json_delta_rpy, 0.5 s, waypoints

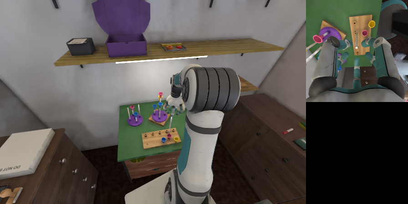R 484 -217 1078, 0 0 -100, -31 95 0, 48, tips 0 -32 146, 30 -10 146, 19 26 147, -19 26 147, -30 -10 147. Base. Camera 19 151 1669, 69 -31 -66, -42 -91 0

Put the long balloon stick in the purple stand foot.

{"arm": {"position": {"x": 0.1, "y": -0.1, "z": -31.1}, "rotation": {"roll": -0.1, "pitch": 0.3, "yaw": -0.8}, "grip": 0.19, "thumb": {"thumb_x": 0.0, "thumb_y": 9.9, "thumb_z": 0.3}, "index": {"index_x": -8.8, "index_y": 3.0, "index_z": 0.4}, "middle": {"middle_x": -6.2, "middle_y": -7.7, "middle_z": 0.0}, "ring": {"ring_x": 5.3, "ring_y": -8.2, "ring_z": -0.3}, "little": {"little_x": 8.7, "little_y": 2.6, "little_z": 0.0}}, "base": {"forward": -0.5, "left": -0.1, "turn_left": 0.0}}
